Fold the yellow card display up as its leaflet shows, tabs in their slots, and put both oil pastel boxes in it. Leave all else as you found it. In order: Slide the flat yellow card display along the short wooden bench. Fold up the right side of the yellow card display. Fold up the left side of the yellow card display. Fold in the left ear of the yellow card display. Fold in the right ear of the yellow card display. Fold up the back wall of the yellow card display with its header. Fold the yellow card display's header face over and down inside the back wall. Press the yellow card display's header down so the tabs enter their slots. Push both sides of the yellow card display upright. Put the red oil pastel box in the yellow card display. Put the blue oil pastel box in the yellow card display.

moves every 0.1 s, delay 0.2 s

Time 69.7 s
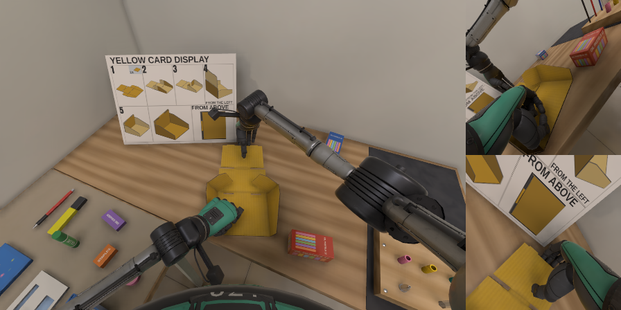C551 R509638367503594467494533594050t515515624i521580626m504580625r488581622l472583609e560575292 L500644305519596519433527431000t517461606i519444608m507457574r491460566l478461560e407594229 E500549

R500486488499503500500t500508499i500495499m500498499r500493500l500494500
R499487486501504500500t501513498i500492499m500496499l500499500
R499491482504505500500t501519497i500490499m500494499l500499500
R499494480507504500500t501513498m500495500r500497500l500499500
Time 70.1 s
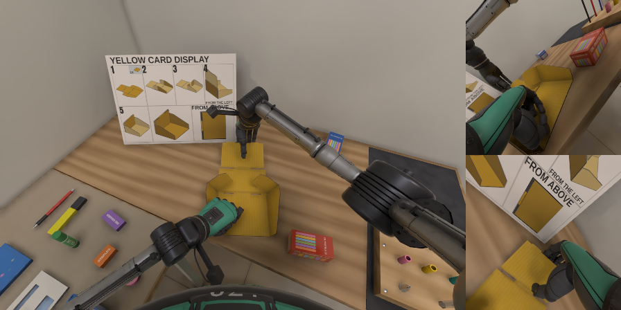C551 R509632363502594467496533594044t515519624i521577625m504579625r488576622l472579609e565577290 L500644305519596519433527431000t517461606i519444608m507457574r491460566l478461560e407594229 E500549

R499497482510503500500t501510498i500493499m500495500l500499500e521510486
R499498485513502500500t500502500i500497500m500498500l500499500
R500500486515501500500t500502499i500496499
R500501488513500500500t500498501i500498500
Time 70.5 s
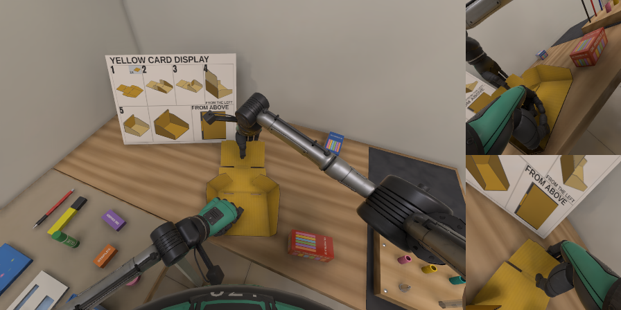C551 R509629356500598478502522598021t517535621i521570624m504572624r488572622l472579609e573582285 L500644305519596519433527431000t517461606i519444608m507457574r491460566l478461560e407594229 E500549

R500501493507500500500t500501499i500497499l500499500
Rt500502499i500497499m500499499
Rt500508498i500491498m500493499r499496500l500499500
Rr499494500l500499500 Lt501503503
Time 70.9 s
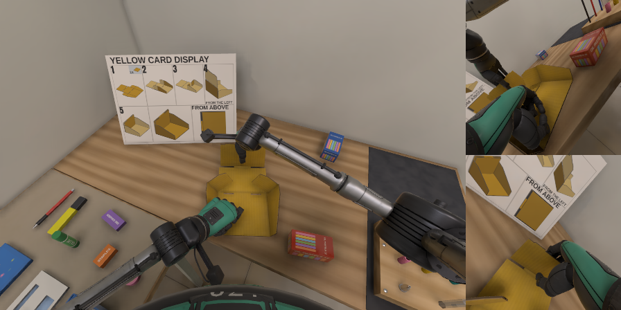C551 R508629352500600494502506600020t516535621i521569624m504572624r488572622l472578609e577584281 L500644305519596519433527431000t517461606i519444608m507457574r491460566l478461560e407594229 E500549

R500501501500500500500i500493499r500494500
Rt500504499i500494499m500497500r500495500l500499500
Ri500494499m500497500r500496500l500499500 Lt501503502
Rt500503499m500497500r500497500
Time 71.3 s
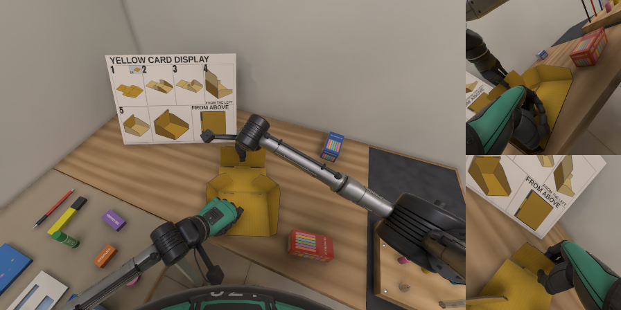C551 R508629352500600493503507600007t516542619i521563623m504565623r487566622l472577609e577584280 L500644305519596519433527431000t518461606i519444608m507457574r491460566l478461560e407594229 E500549

Rt500503500i500495500m500497500r500497500l500499500
hold
Rt500503500i499494499m500498500r500498500l500499500
Rt500505499i499493498m500497500r500497500l500499500
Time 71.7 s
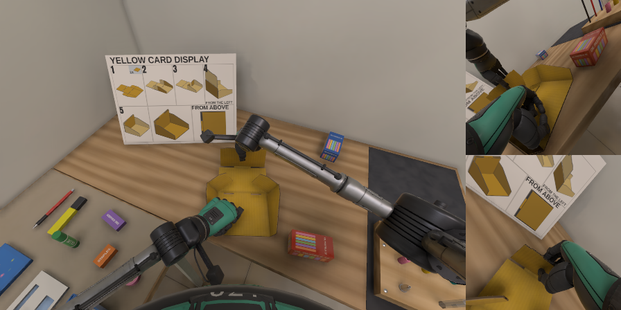C551 R508629352500600493503507600001t516545619i521560624m504562624r487562622l472576609e577584280 L500644305519596519433527431000t518461606i519444608m507457574r491460566l478461560e407594229 E500549

hold
Rt501506498i500492498m500497500r500497500l500499500
Rt501507497r500496499 Lt500504502
Rt501508497m500497499l500499500
Ri500492497m500497499
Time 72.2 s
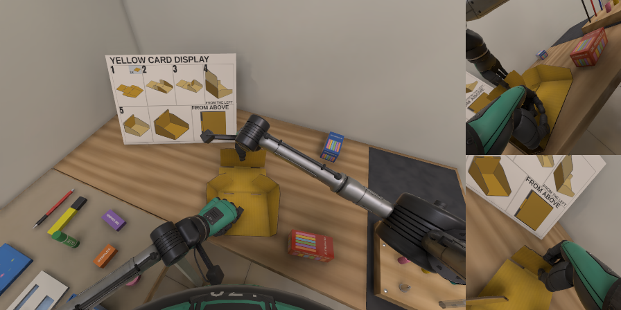C551 R508629352500600494502506600000t516545620i521559624m504560624r487559622l472575609e577584280 L500644305519596519433527431000t518461606i519444608m507457574r491460566l478461560e407594229 E500549

R500497501501500500500l500499500
R500490500505500499500t501509496
R500482497508500499500l501499500
R500478490509500500500l501499500
R500476483510500500500
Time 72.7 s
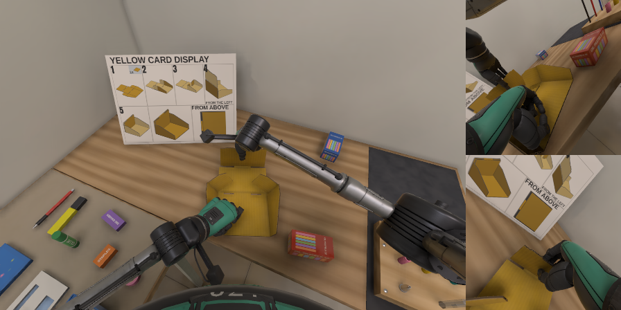C551 R508627352500600498502502600000t516545621i521558624m504559624r487558622l472574609e579584280 L500644305519596519433527431000t518461606i519444608m507457574r491460566l478461560e407594229 E500549

R499475477511500500500i499492497l500499500
R499477472511500500500 Lt500503503
R499480468511500499500t501510496e513502488
R499486464511500499500e512503487 L499512501
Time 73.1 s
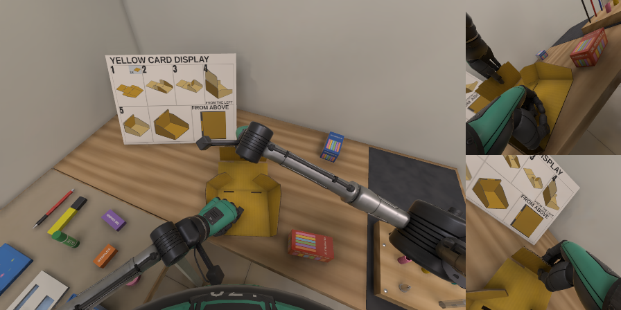C551 R508616345500599513502487599000t516544621i521559624m504559624r487558622l472573609e584585276 L500643305519596519433527431000t518461605i519444608m507457574r491460566l478461560e407594229 E500549

R499490462512501500500e512505485
R499497460512501500500
R499501461512500499500t501512494r501499500l500499500
R500505464510500499500
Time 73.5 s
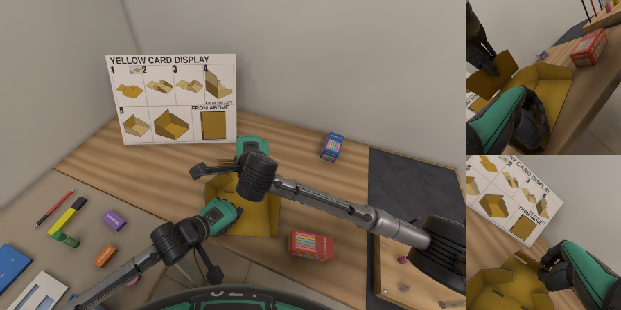C551 R508610330501595531503469595000t516543622i521558624m504559624r487558622l472573609e589587269 L500643305519596519433527431000t518461606i519444608m507457574r491460566l478461560e407594229 E500549

R500507469508500500500
R500506478505500500500t500507498i500495499m500499500r500499500
R500501489t500501500i500499500m500499500r499500500
R500494501496500500500t500499500i500501500m500501500r500501500l500502500
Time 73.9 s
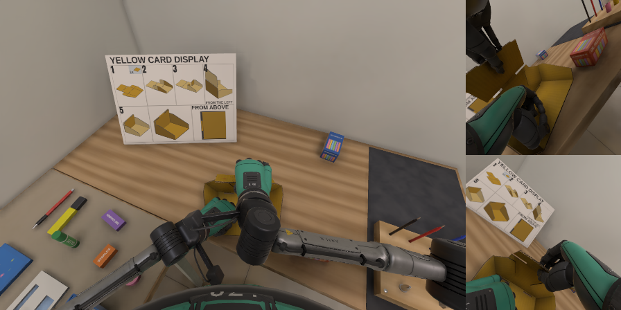C551 R507611317501590544502456590001t516543621i521559624m504559624r488558622l472572609e591590262 L500644305519596519433527431000t518460606i519444608m507457574r491460566l478461560e407594229 E500549

R500486511490500500500t500499500i500501500m500502500r500502500l500503500e494496513
R501480522485500500500t500502499i500499499m500499499r500499500l500501500e491494521
R502477532482500500500t500501499i500499499m500499499r500500499e487492526
R504478541480500500500t500496500i500503500m500504500r500504500l500504500e485490528
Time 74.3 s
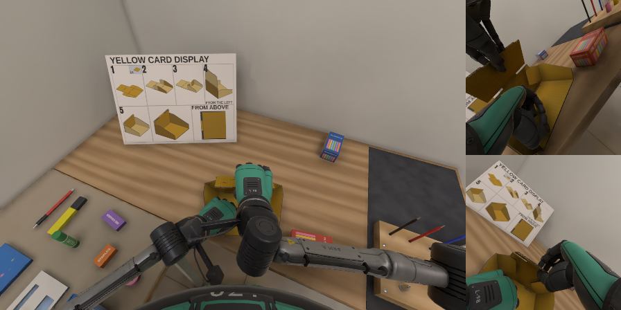C551 R507608317501593537502463593005t516541622i521561625m504561625r488560623l472574609e589589266 L500644305519596519433527431000t518460606i519444608m507457574r491460566l478461560e407594229 E500549

R506480548480500500500t499483502i500513501m500511501r501509499l501508500e484487529
R508485553480500501500t499489502i500507501m500505501r500508500l500504500e483485530 Lt499504503
R509491557481500501500t499487501i500508500m500507500r500510500l500506500 L499512500
R510496559481500501500t500487501i500509500m500510500r500512500l500510500
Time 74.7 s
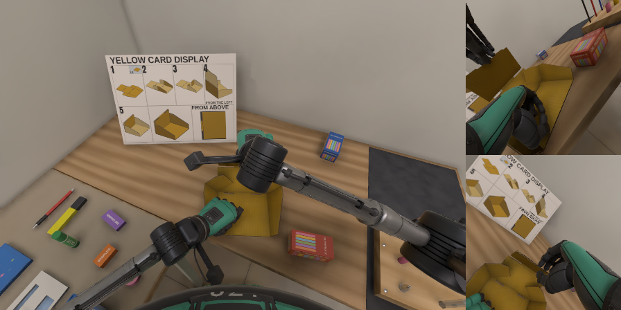C551 R509600333501599511502489599021t516532623i521569625m504568625r488565622l472580609e583584278 L500644305519596519433527431000t518460606i519444608m507457574r491460566l478461560e407594229 E500549

R510500560482500501500t500482501i500515500m500516500r500515500l501511499 Lt500505503
R508503550486500501500t500485500i500512500m500513500r500513500l501508498
R505503528t500490500l500505498
R502502509l500502499
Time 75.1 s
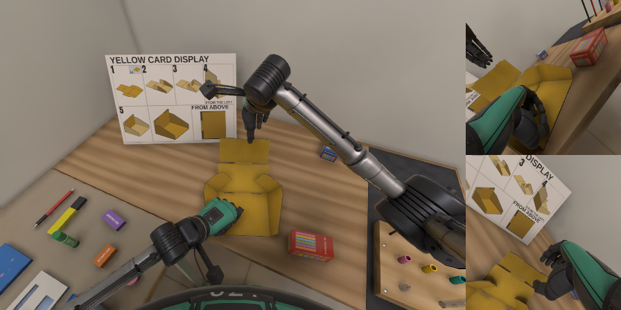C551 R513599355500599484502516599051t515515624i521582626m504581625r488581622l472591609e574576290 L500644305519596519433527431000t517460606i519444608m507457574r491460566l478461560e407594229 E500549

R501501501501501500500l500499500 L499512500501500500500
Rl500498501
Rl499499500
Rl499502499
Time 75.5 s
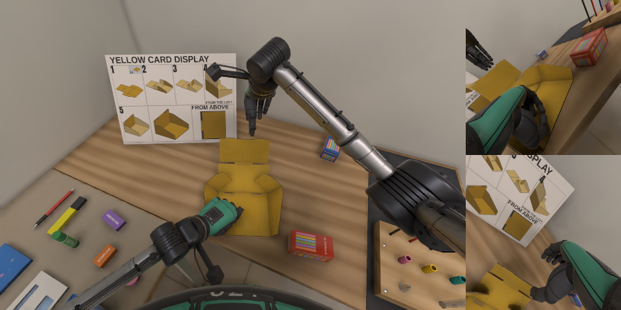C551 R514599359499598481503519598063t515508624i521585625m504585625r488586622l473590609e573575291 L500644305519596519433527431000t518461606i519444608m507457574r491460566l478461560e408594229 E500549

Rl500499500 Lt500505503
R500501502
Lt499506503
R500501502
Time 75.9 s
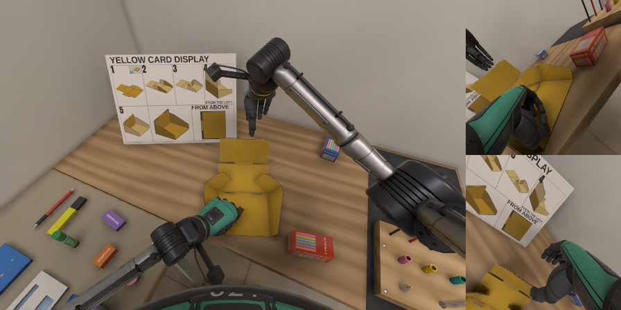C551 R514599359499598481503519598063t515508624i521585625m504585625r488586622l473589609e573575290 L500644305519596519433527431000t518461606i519444608m507457574r491460566l478461560e408594229 E500549

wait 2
R505510517494500500500
R509520530488501500500
R507530527485501500500
R502537511485501501500 Lt500505503
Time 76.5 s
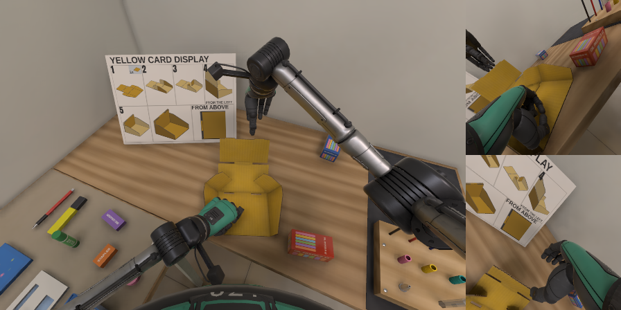C551 R516603365499596473503527596063t515508624i521585625m504585625r488586622l473588609e569573293 L500644305519596519433527431000t517461606i519444608m507457574r491460566l478461560e408595229 E500549

R500536491486500501500
R499529477488500501500e503506495
R499518473490500500500e510503496
R500512474490500500500e509503496
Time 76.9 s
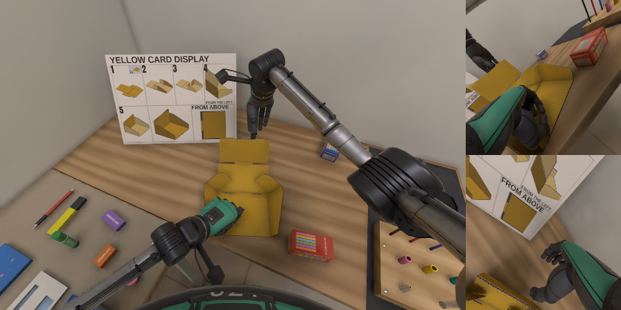C551 R516616362498589455503545589063t515508624i521586625m504585625r488586622l473588609e565573294 L500644305519596519433527431000t518461606i519444608m507457574r491460566l478461560e408595229 E500549

R499516473493500500500
R499524469496500500500
R499523467500500500500
R499517467502500500500
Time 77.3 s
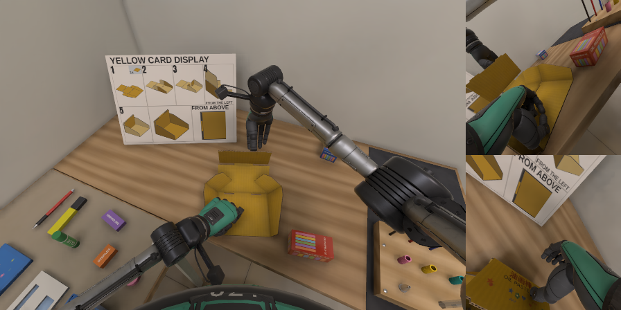C551 R516623350498584446503554584063t515508624i521586625m504585625r488586622l473588609e570577290 L500644305519596519433527431000t518461606i519444608m507457574r491460566l478461560e408595229 E500549

R499508469505500500500t499500500
R499502470507500500500
R500498472510500501500
R501498475513500503500t500501500r500498500l500498500 Lt500506503
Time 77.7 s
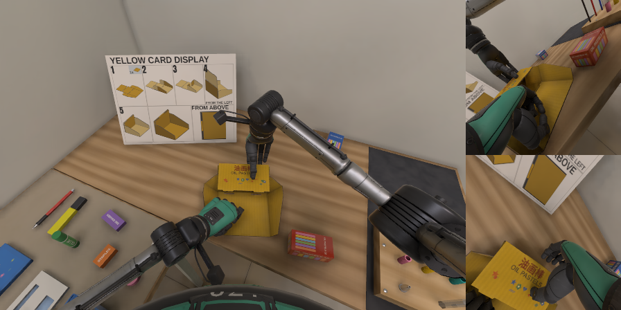C551 R515627337498588452503548588062t515508624i521586625m504585625r488586622l473588609e577584281 L500644305519596519433527431000t517461606i519444608m507457574r491460566l478461560e408595229 E500549

R502500481515501504500t500505500i500497500m500499500l500495500
R502503486516501504500t501510500i500495500m500498500r500496500l500496500
R502506490518501504500t501510500i500494500m500497500r500495500l500499500
R502508492519501504500t500510499i500493500m500496500r500494500l500499500
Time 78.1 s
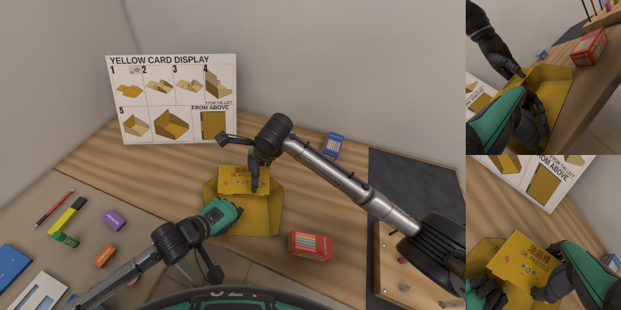C551 R516626329494596471503529596058t515512624i521584625m504585625r488584622l473585609e587587270 L500644305519596519433527431000t517461606i519444608m507457574r491460566l478461560e408595229 E500549

R502510494519502505500t500509499i500491500m500495500r500498499l500497500e521501474
R502511496519503505500t499509499i500490499m500494500r500498499l500497501
R502511499519503504500t500509499i500491499m500494500r500498500l500496501
R502511501518503504500t500510498i500493499m500495499 Lt500505503
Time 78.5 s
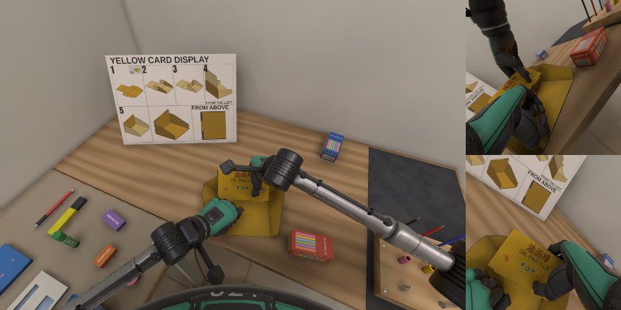C551 R516629327487599498504503600043t516520624i521577625m504579625r488580621l473583609e595588260 L500644305519596519433527431000t518461606i519444608m507457574r491460566l478461560e408595229 E500549

R502510503516503504500m500496500l499502500
R502509504514502504500t500504500i500499500m500498500r500499500l499503499
R502509505510502503500t500503500
R501509505507501501500t500504500i500500501m500499500r500499500l500501500
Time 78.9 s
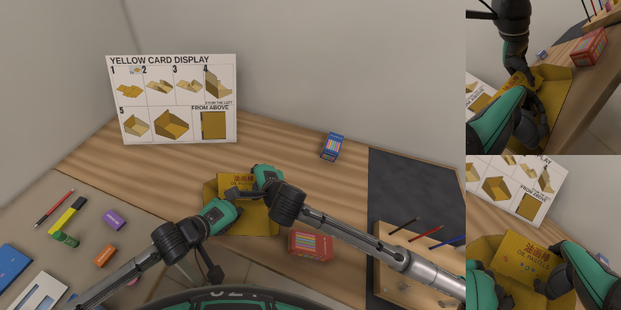C551 R516633327482596520508481598033t515524623i521570624m504573625r488578622l472583610e598590251 L500644305519596519433527431000t517461606i519444608m507457574r491460566l478461560e408595229 E500549

R501507504i500499500m500498500l500499500
R500503502t500504500i500498500r500499500l500499500
R501501502500501500500m500498500l501500500
Rr500499500l500499500
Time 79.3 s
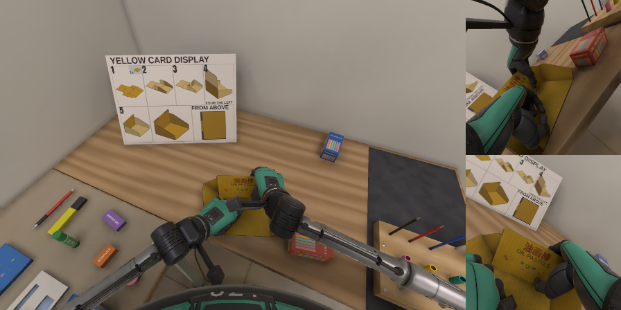C551 R516635328481595526508475596030t516526623i521570625m504572625r488577622l472582609e598590249 L500644305519596519433527431000t517461606i519444608m507457574r491460566l478461560e408595229 E500549

R500501503t500504499i500498500m500498500l500499500 Lt500506503
Rr500499500l499500500
Rl499500500
Rr500499500l500499500
R500502503l501500500
Rr500499500l501500500
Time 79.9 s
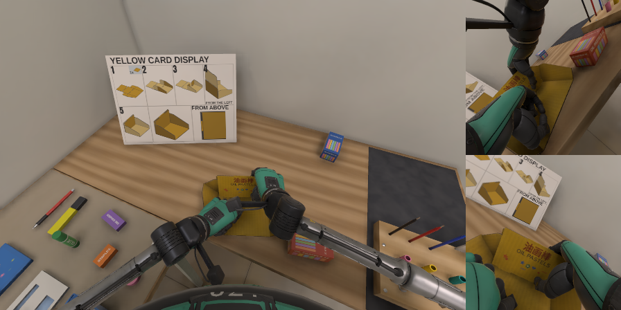C551 R516635328481595526509475596027t516527623i521567625m504569625r488575622l472582609e598590249 L500644305519596519433527431000t517461606i519444608m507457574r491460566l478461560e408595229 E500549

hold
Rr500499500
Rt500503500l499500500 Lt501506503
Rr500499500
hold
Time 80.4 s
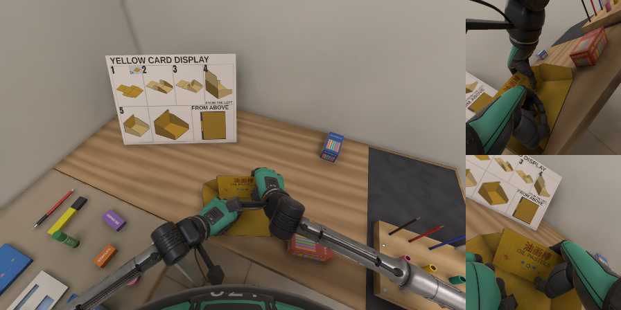C551 R516635328481595526509475596026t516527623i521567625m504569625r488574622l473582609e598591249 L500644305519596519433527431000t518461606i519444608m507457574r491460566l478461560e408595229 E500549

R501501503r500499500
hold
Rr500499500
hold
Rr500499500
Lt500506503
Rr500499500
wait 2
Rr500499500
hold
